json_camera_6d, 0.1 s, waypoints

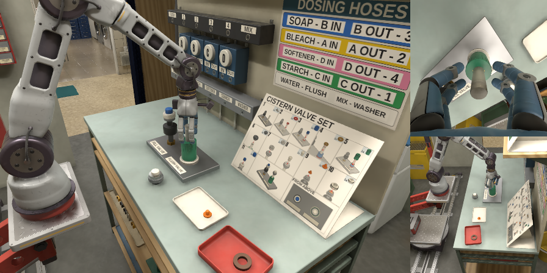R -60 -5 1009, 0 87 49, -9 48 -87, 52, tips 18 -34 146, 18 34 147, -18 34 147, -18 -34 147. Camera 621, 0 -87 -49
{"arm": {"position": [-0.060, -0.005, 1.009], "rotation": [0.996, 0.048, -0.082, -0.095, 0.483, -0.870], "gripper": 0.052, "thumb": [0.018, -0.034, 0.146], "index": [0.018, 0.034, 0.147], "middle": [-0.018, 0.034, 0.147], "ring": [-0.018, -0.034, 0.147]}}

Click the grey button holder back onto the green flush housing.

{"arm": {"position": [-0.061, -0.053, 0.980], "rotation": [0.939, -0.164, 0.303, 0.345, 0.457, -0.820], "gripper": 0.051, "thumb": [0.018, -0.034, 0.146], "index": [0.018, 0.033, 0.147], "middle": [-0.018, 0.034, 0.147], "ring": [-0.018, -0.034, 0.147]}}
